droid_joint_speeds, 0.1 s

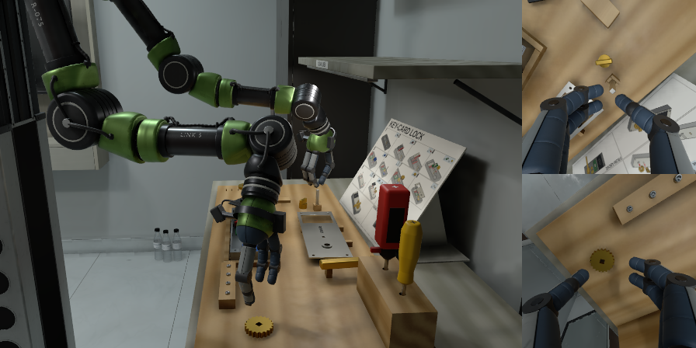R joints 16 8 83 -39 -97 -83, 469 -400 91, 0 1 -100, 43 90 1, 52, tips 0 -35 146, 12 34 147, -12 34 147. L joints -13 29 56 -32 -63 -123, 665 142 106, -6 0 -100, 81 59 -4, 15, tips 0 17 145, 12 -16 147, -12 -15 147. Torso joints 823. Base. Camera 439 -1056 465, 5 96 -27, 100 -5 0

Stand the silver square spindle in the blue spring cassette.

[0.00, 0.00, 0.01, 0.00, 0.00, 0.00, 0.58, 0.000, 0.000, 0.000, 0.000, 0.000, 0.000, 0.000, 0.000, 0.000, -0.01, -0.01, 0.03, 0.00, -0.02, 0.00, 0.88, 0.000, 0.000, 0.000, 0.000, 0.000, 0.000, 0.000, 0.000, 0.000, 0.000, 0.000, 0.000, 0.00]
